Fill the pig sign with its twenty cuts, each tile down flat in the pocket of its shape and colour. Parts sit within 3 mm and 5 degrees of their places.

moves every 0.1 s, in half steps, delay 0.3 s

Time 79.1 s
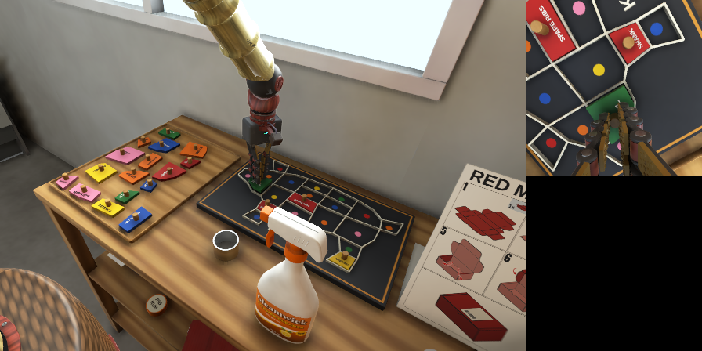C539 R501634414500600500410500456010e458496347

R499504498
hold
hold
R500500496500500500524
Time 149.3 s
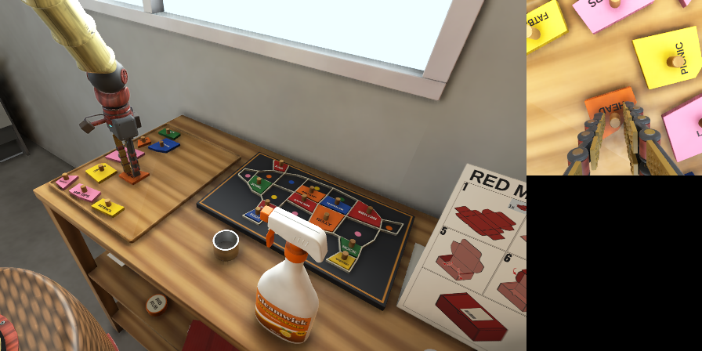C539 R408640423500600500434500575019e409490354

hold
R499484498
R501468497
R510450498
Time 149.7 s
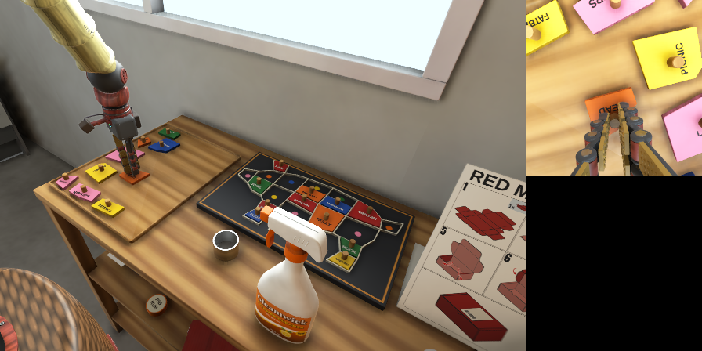C539 R408640423500600500434500575011e409490354

R525442497
R550446498
R576456502
R600476501
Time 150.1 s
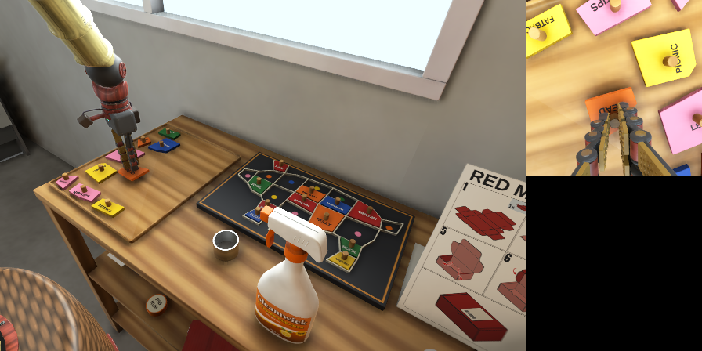C539 R408635423500600501434499575010e409487352

R616488503499500498500
R624496501
R624496501
R624496501
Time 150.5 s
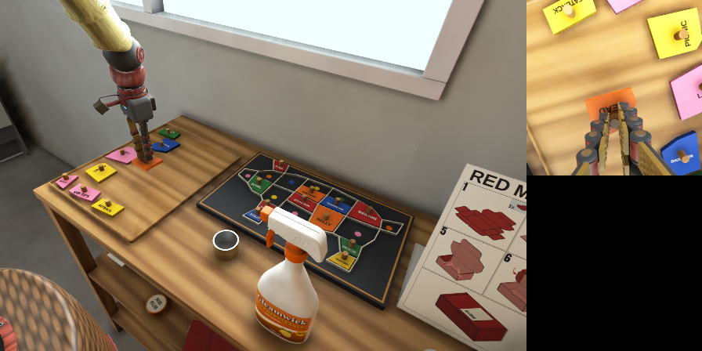C539 R423626423499600501434499575010e417483349

R624496501
R624496501
R626498500
R627496502
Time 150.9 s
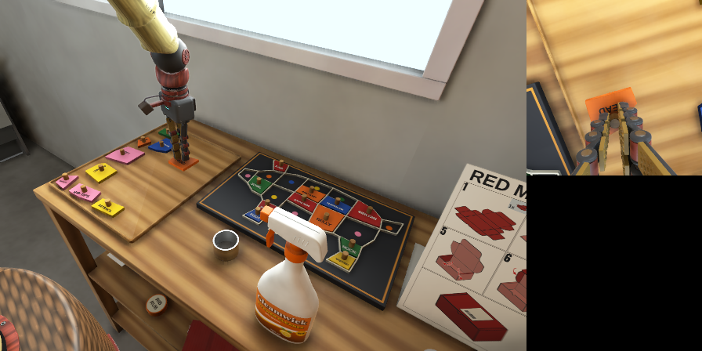C539 R449626425499600500434499575010e430485349

R624496501
R623496502
R620498501
R608502500499498498500
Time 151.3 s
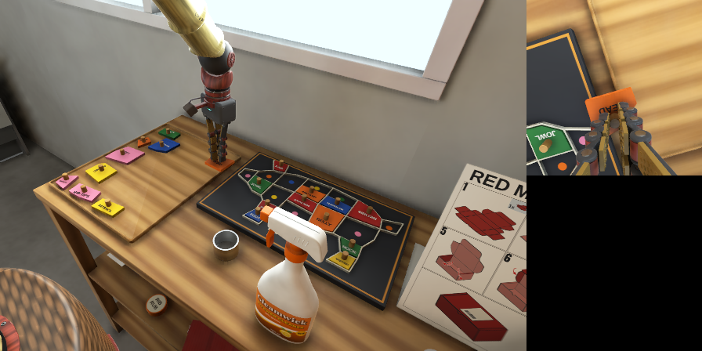C539 R475626426499600500434499575010e443490350

R591508501
R563518501501500497500
R537526498
R514524498
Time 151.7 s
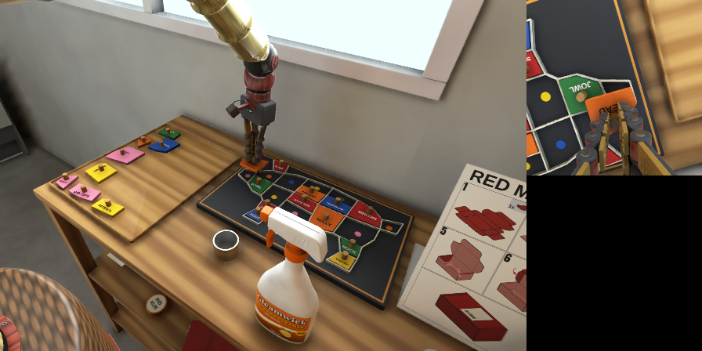C539 R500627427499600500433499575010e456498351

R503518496
R501508497
hold
hold
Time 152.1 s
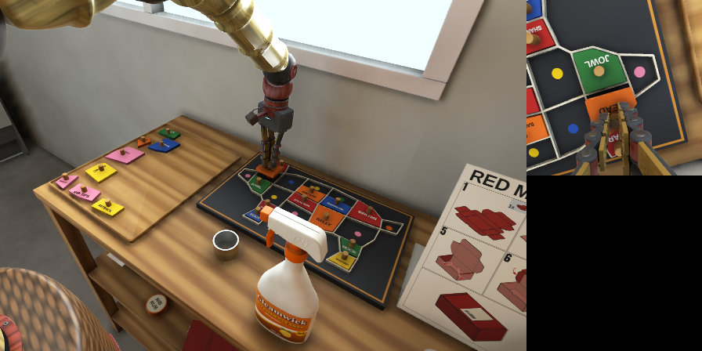C539 R509632427500600500433500575010e462505352

R498496496
hold
hold
hold
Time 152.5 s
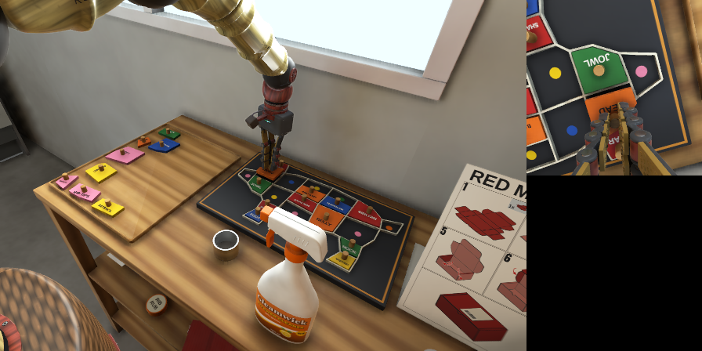C539 R510634427500600500433500575010e462506353

R498496496
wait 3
R498498496500498500500
R498502496
R500506496500496500500
R500508496
R500508496
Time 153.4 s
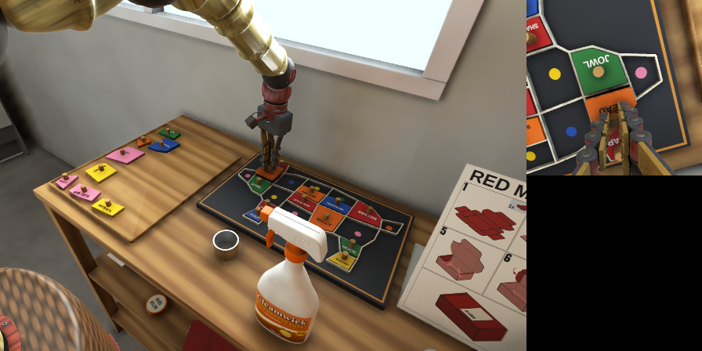C539 R509634427500600500433500574010e462506353

R498508496
R498508496
hold
hold
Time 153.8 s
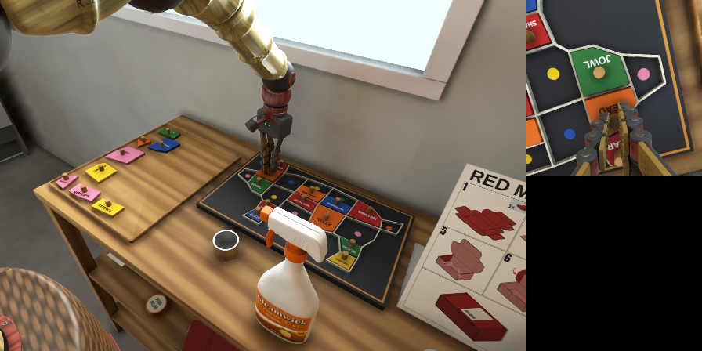C539 R509636427500600500432500573010e462507353

R501500497500500500524
hold
hold
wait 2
R498498496
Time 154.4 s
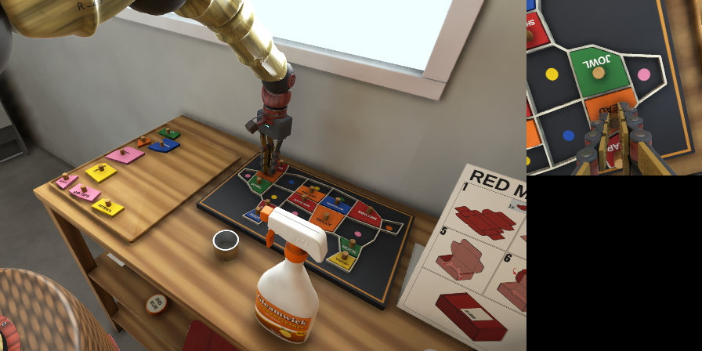C539 R509637427500600500432500573010e462508354

R498494496
hold
hold
hold
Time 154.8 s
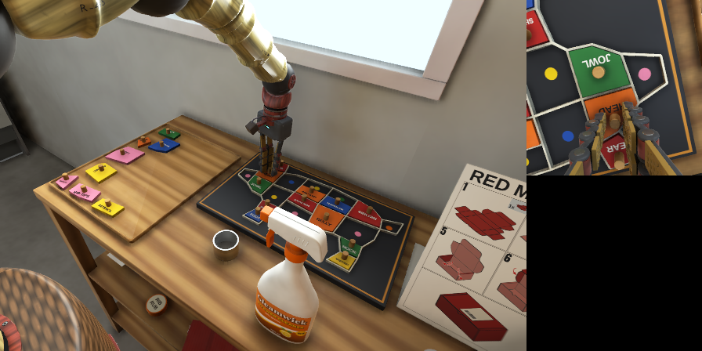C539 R509638427500600500432500573025e462508354

hold
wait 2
R500494496
R500492496
R498486496
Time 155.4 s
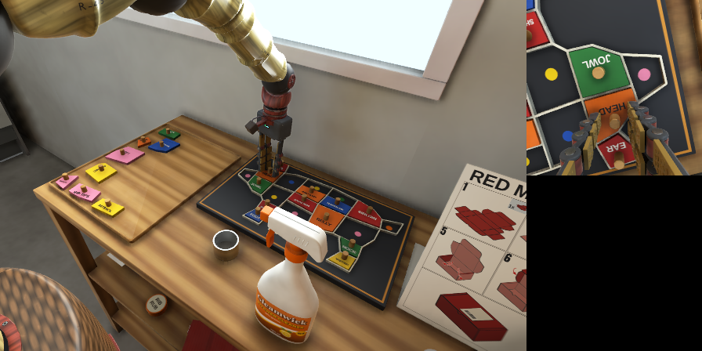C539 R509637427500600500432500573034e462508354

R498478496
R494468496
R483464492
R459468484500498500500
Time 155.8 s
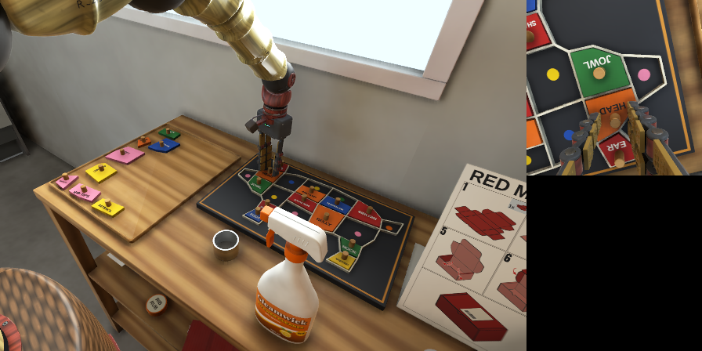C539 R509636427500600500432500573034e462507353

R434480473500494500500
R409488466500488500500
R391492461500486500500
R383496458500484500500
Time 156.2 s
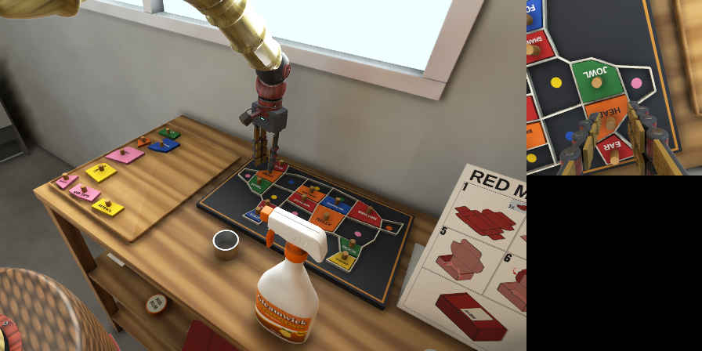C539 R504630425500600500431500573034e459501351

R382496456501482502500
R381498454499482503500
R381498454499482503500
R380498457498482501500
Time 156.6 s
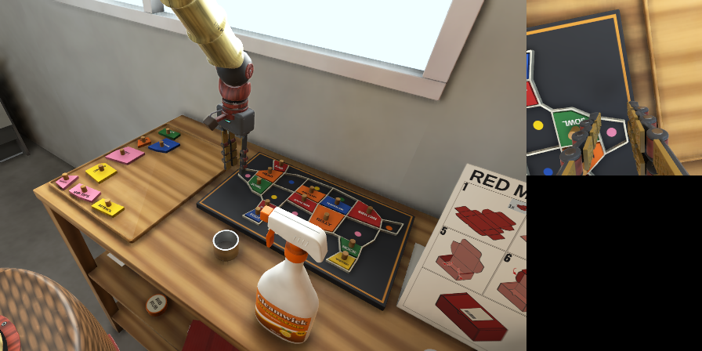C539 R481630417501600501424500565034e448490347

R380496457498482501500
R380496457499484503500
R380496457499484503500
R382498456499482503500
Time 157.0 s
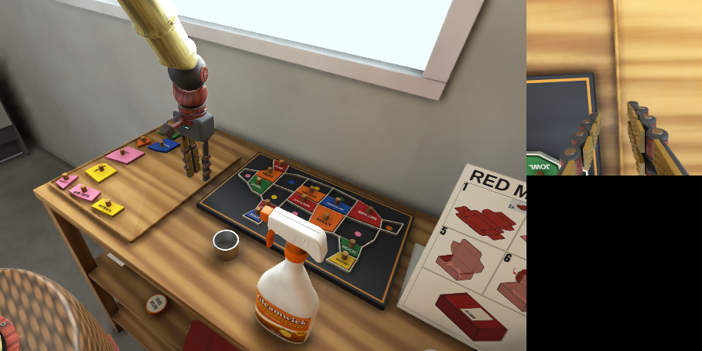C539 R456630408501600500416501554034e435482342

R380500457501482502500
R379506455501482502500
R383510458499484503500
R396514463499486503500
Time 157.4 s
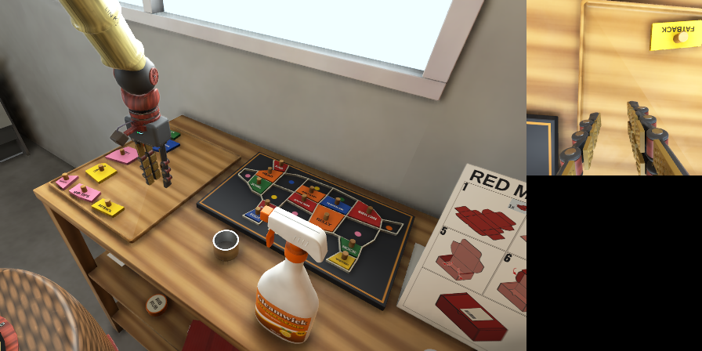C539 R432630399501600500410501543034e422476338

R415514469499488503500
R441510479
R465506486499496503500
R486502493
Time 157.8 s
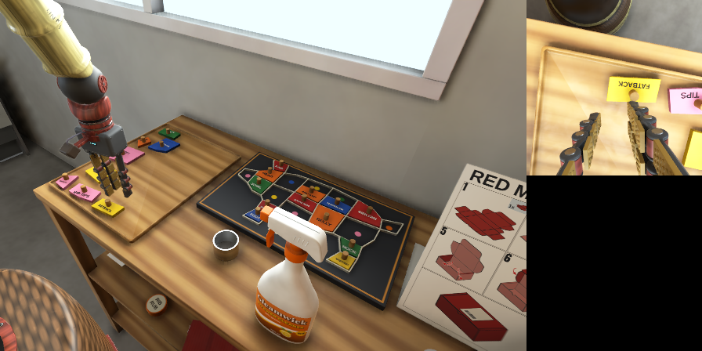C539 R409633391501600500406501533034e410474335

hold
hold
R499496498
R499502498502500499466
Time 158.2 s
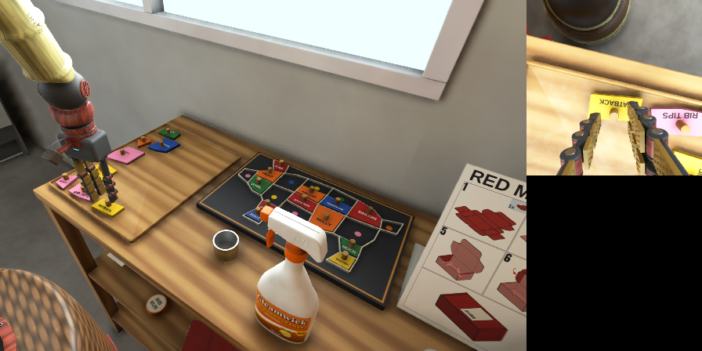C539 R402634388500600500405500530034e405475335

R501520497
R501536497500500500500
R501528497
hold
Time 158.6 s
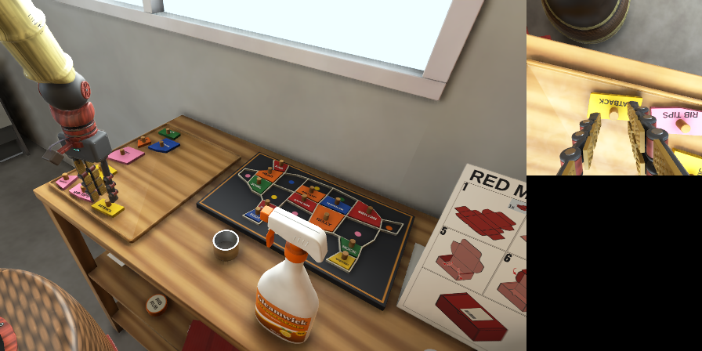C539 R402635389500600500405500530034e405475335

hold
hold
hold
hold
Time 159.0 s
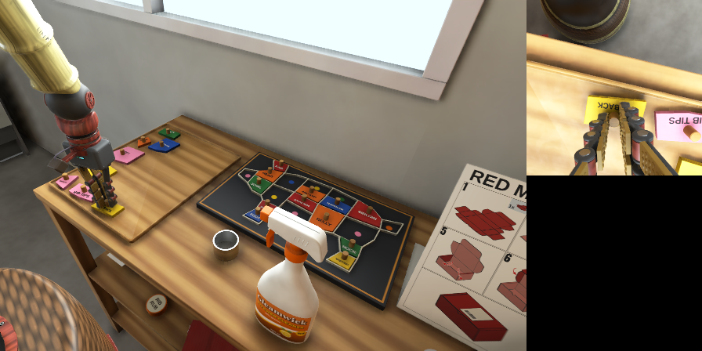C539 R402640389500600500405500530012e405479339

hold
hold
hold
R503496496
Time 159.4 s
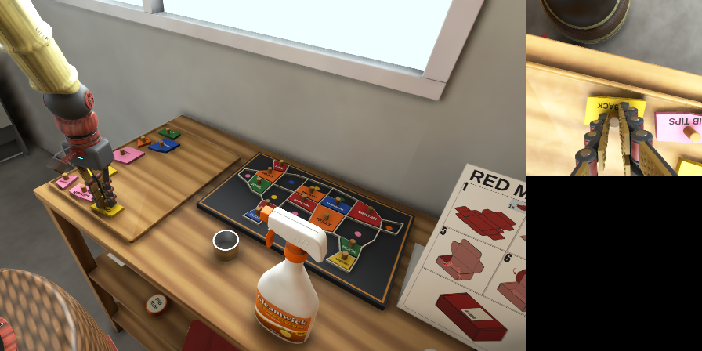C539 R402640389500600500405500530011e405479339

hold
hold
hold
R499484498
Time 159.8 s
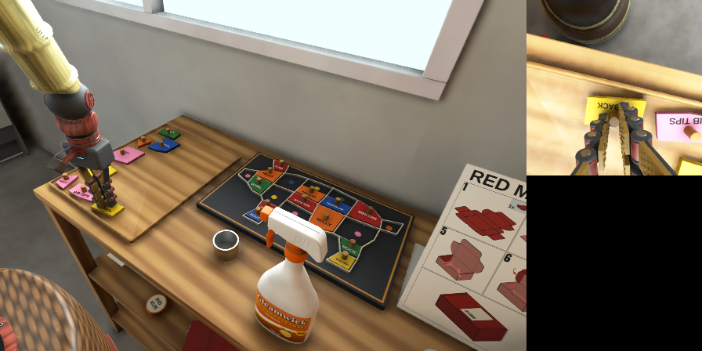C539 R403640389500600500405500530011e405479339

R501468497
R511450499
R525442501
R550444507
R576456511500502500500
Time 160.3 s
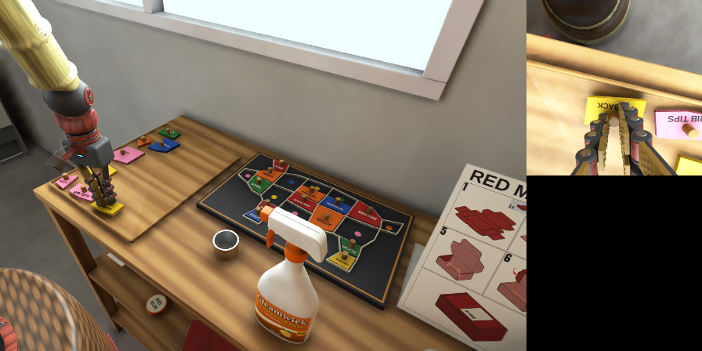C539 R403638389500600500405500530011e406477337

R603474518
R619488519499502498500
R627498520
R627498520501504497500
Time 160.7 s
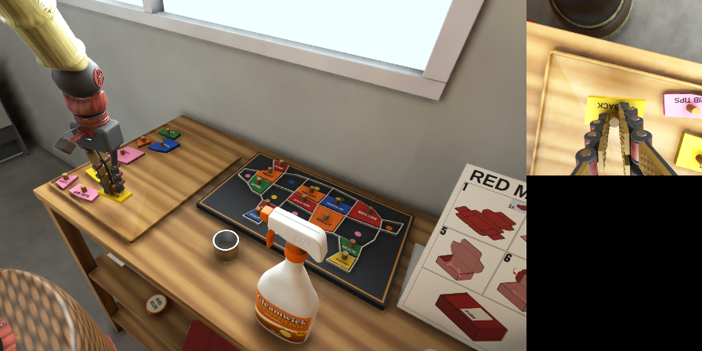C539 R412627390499600500405499531011e411471331

R627496520501504497500
R628496519
R628498519500502496500
R627498520
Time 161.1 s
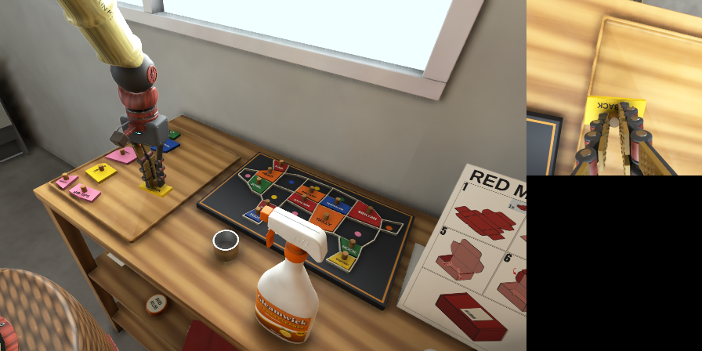C539 R438626395499600500405499532011e424473334

R627498520501502497500
R627498522
R629496521499504498500
R627496520
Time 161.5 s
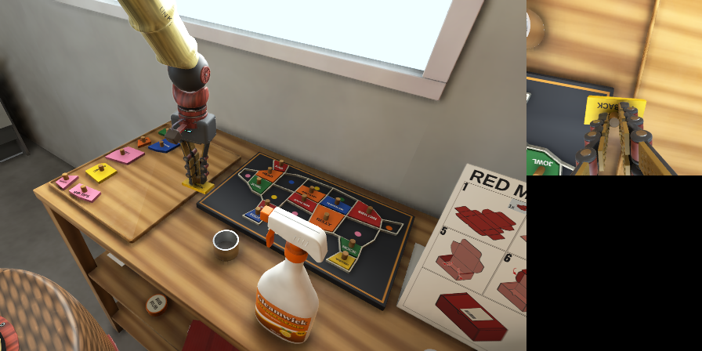C539 R464626400499600500406499534011e437478336

R627496520501502497500
R627498520501502497500
R627498520
R627498520501502497500
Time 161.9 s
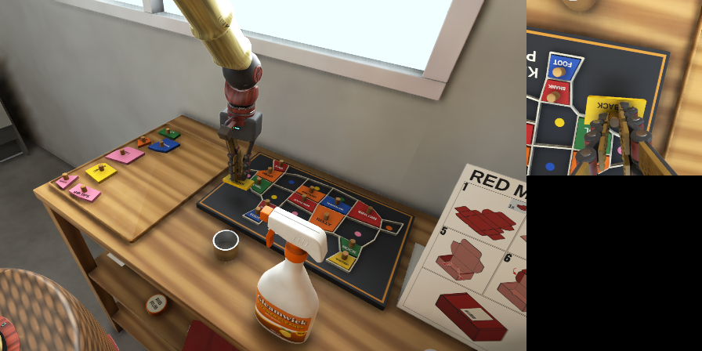C539 R491626405499600499407499536011e451485340

R625496521
R622498520501504497500
R610502517
R592510512
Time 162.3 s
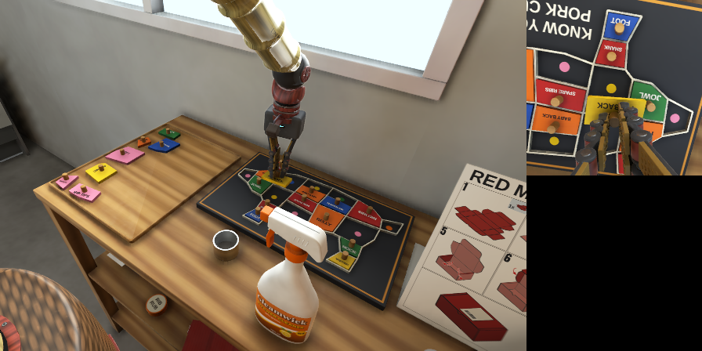C539 R517626410499600499407499537011e465496342

R562518509
R536526505
R514526502
R504520498
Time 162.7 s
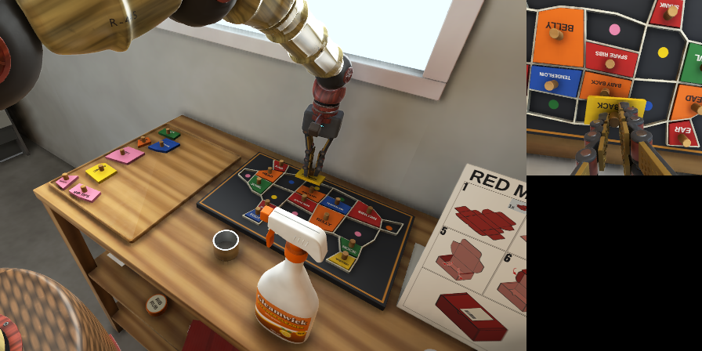C539 R540627415499600499408500539011e477510345

hold
R498502496
hold
hold
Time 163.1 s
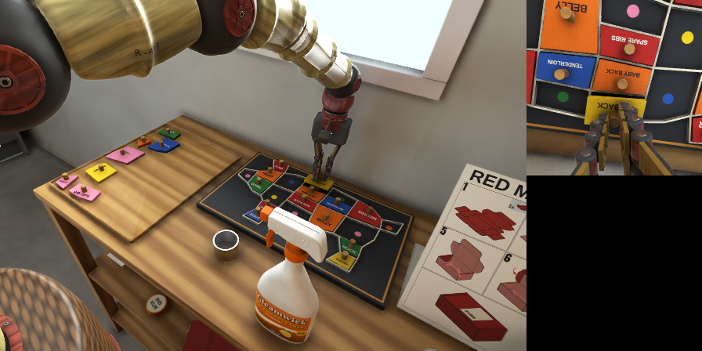C539 R546633416500600499408500539011e480517346

hold
R498500496502504499500
R496504497502506499500
R496506497
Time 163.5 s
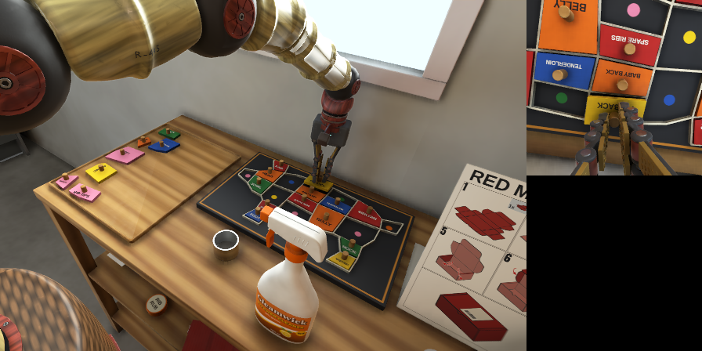C539 R546634416500600500408500539011e480518346

R499506498500502500500
R501508497
R498508496
R498504496
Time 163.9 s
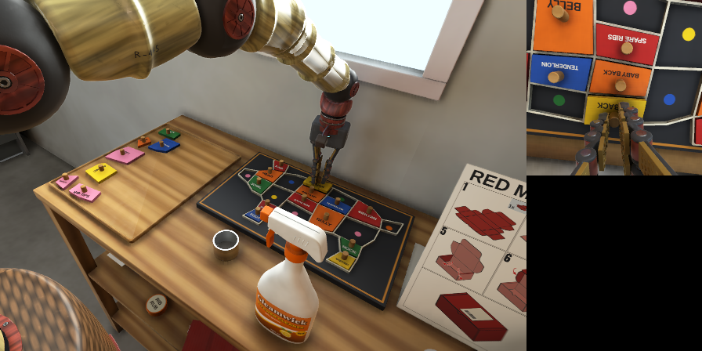C539 R545635416500600500409500541011e480518346

hold
hold
hold
R500500496
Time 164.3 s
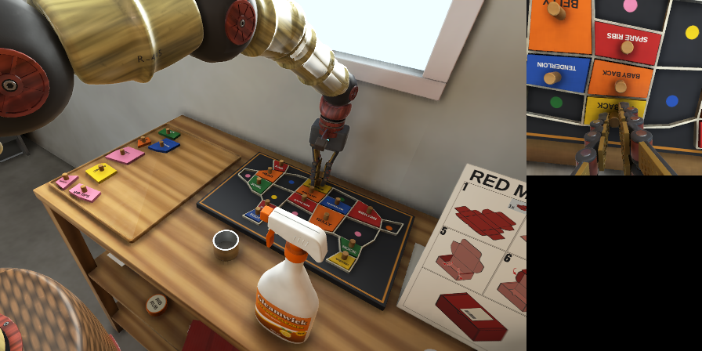C539 R545637416500600500409500542011e480519347

R500502496
hold
R498500496500500500500
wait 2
R498500496500500500523
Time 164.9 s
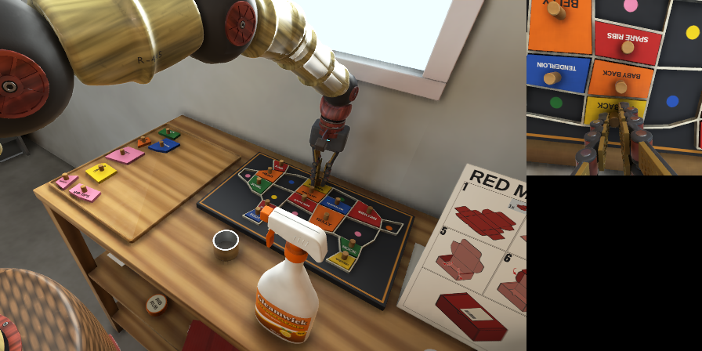C539 R545638416500600500409500542011e481520347

hold
R498498496
hold
hold
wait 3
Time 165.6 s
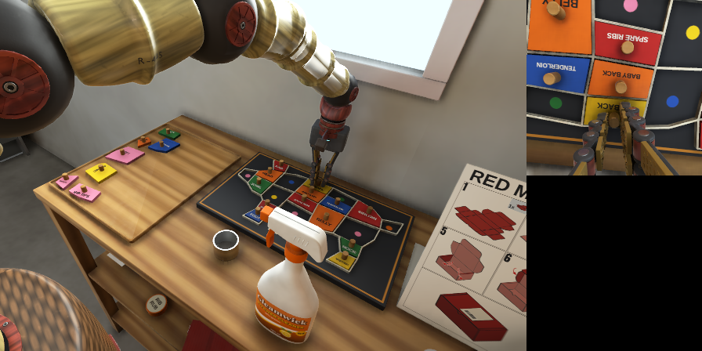C539 R545638416500600500409500542018e481520347

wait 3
R499496498
R499492498
R499484498
R498474496
R493464499
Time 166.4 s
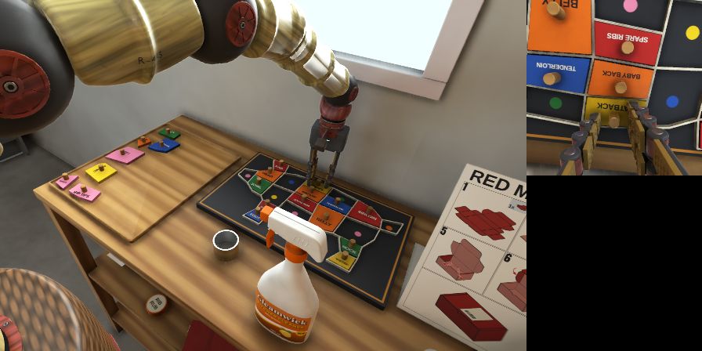C539 R545638416500600500409500542034e481520347

R481460502500498500500
R457468512500490500500
R431478522500482500500
R403490533500472500500
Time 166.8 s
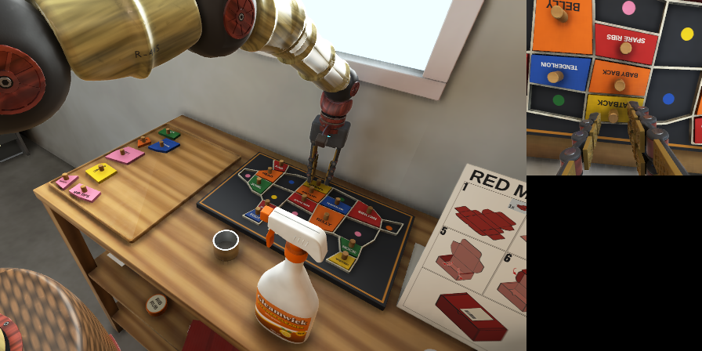C539 R545634416500600500409500542034e480517346

R386494540500464500500
R375496544500458500500
R373496545498456501500
R375496544498456501500
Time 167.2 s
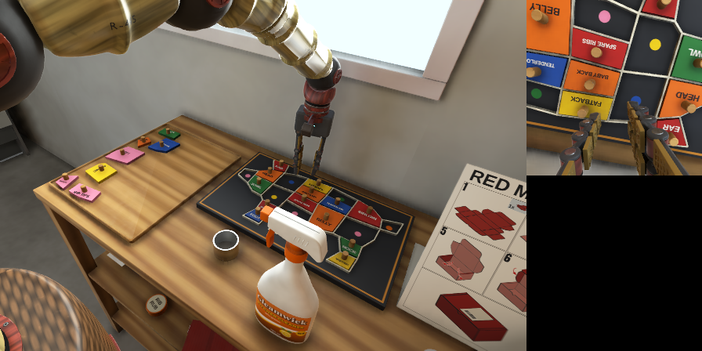C539 R532629421500600500405500530034e472509348

R374496542501454502500
R374496542501454502500
R375494544501456502500
R375496544501456502500
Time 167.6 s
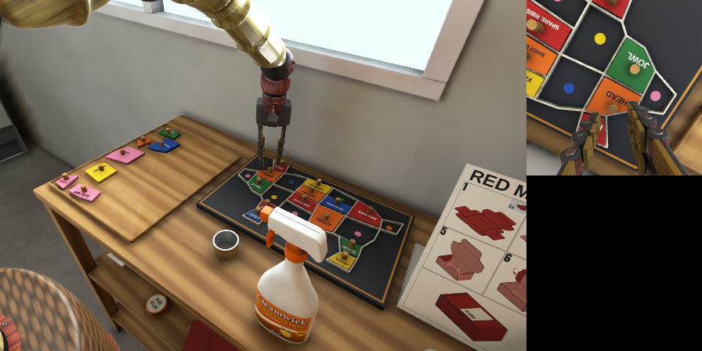C539 R505630430501600499400501500034e459504353

R373496545501454502500
R372496543501454502500
R373496545500456500500
R375496544500456500500
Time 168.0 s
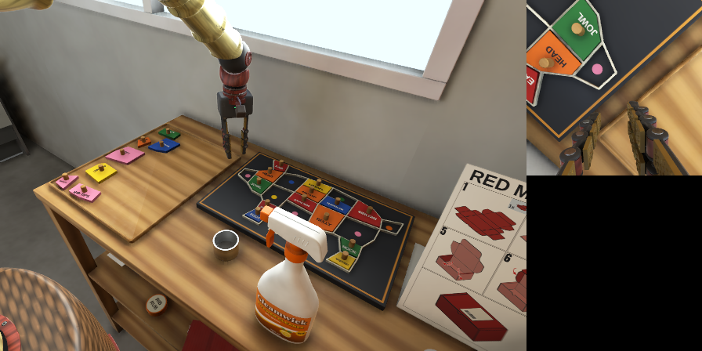C539 R479629440501600500406501467034e445501358

R375498544501456502500
R374504542501456502500
R377512540501456502500
R391514536501462502500
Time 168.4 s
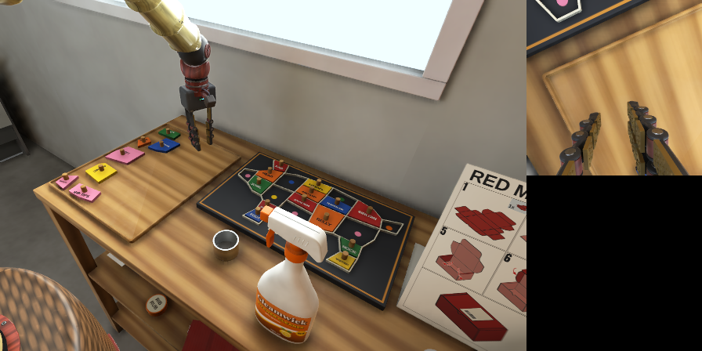C539 R452629449501600500421501438034e431502363

R411514531501472502500
R441508519501482502500
R465506510501490502500
R486500502
